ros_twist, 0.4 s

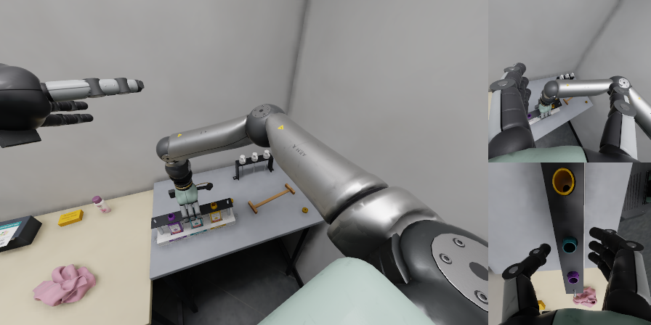R 598 -86 989, 0 0 -100, -97 23 0, 62, tips 0 -40 145, 23 39 146, 0 39 147, -23 39 147. L 515 5 1493, 57 -75 -33, -68 -66 33, 126, tips 0 76 145, 23 -74 147, 0 -74 147, -23 -74 147. Base. Camera 129 -42 1614, 64 -39 -66, -52 -86 0

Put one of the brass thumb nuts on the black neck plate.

right_twist: {linear: {x: -0.003, y: -0.003, z: 0.144}, angular: {x: 0.12, y: -0.60, z: 0.32}}
right_gripper: {position: 0.062}
right_thumb: {thumb_x: 0.000, thumb_y: 0.000, thumb_z: 0.000}
right_index: {index_x: 0.000, index_y: 0.000, index_z: 0.000}
right_middle: {middle_x: 0.000, middle_y: 0.000, middle_z: 0.000}
right_ring: {ring_x: 0.000, ring_y: 0.000, ring_z: 0.000}
left_twist: {linear: {x: -0.001, y: 0.000, z: 0.000}, angular: {x: 0.00, y: 0.00, z: 0.00}}
left_gripper: {position: 0.126}
left_thumb: {thumb_x: 0.000, thumb_y: 0.000, thumb_z: 0.000}
left_index: {index_x: 0.000, index_y: 0.000, index_z: 0.000}
left_middle: {middle_x: 0.000, middle_y: 0.000, middle_z: 0.000}
left_ring: {ring_x: 0.000, ring_y: 0.000, ring_z: 0.000}
cmd_vel: {linear: {x: 0.000, y: 0.000}, angular: {z: 0.000}}
